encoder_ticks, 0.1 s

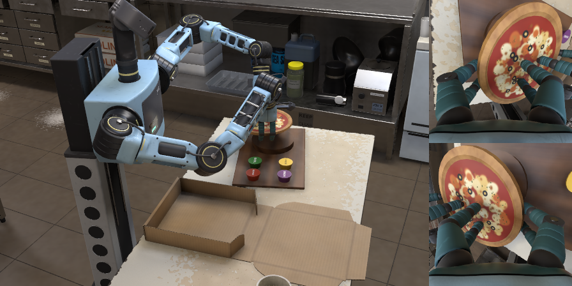R joints 64 -10 -49 72 61 -99 147, 457 157 103, -7 41 -91, 15 -90 -42, 63, tips 19 -40 131, 19 40 131, -19 40 131, -19 -40 131. L joints -34 107 33 112 -58 67 -55, 436 273 103, 7 -42 -91, 15 -89 42, 63, tips 19 40 131, 19 -39 131, -19 -39 131, -19 40 131. Torso joints 564. Base. Camera 585 -1368 961, -17 84 -51, 98 17 -5
2777,1929,1492,2871,2743,921,3715,63,19,-40,131,19,40,131,-19,40,131,-19,-40,131,1659,3265,2424,3324,1392,2810,1424,63,19,40,131,19,-39,131,-19,-39,131,-19,40,131,564,0,0,2048

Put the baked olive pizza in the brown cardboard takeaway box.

2779,1933,1461,2922,2788,909,3720,61,19,-40,131,19,37,132,-19,36,131,-19,-40,131,1776,3083,2397,3452,1262,2915,1565,60,19,40,131,19,-35,131,-19,-36,131,-19,40,131,564,0,0,2048
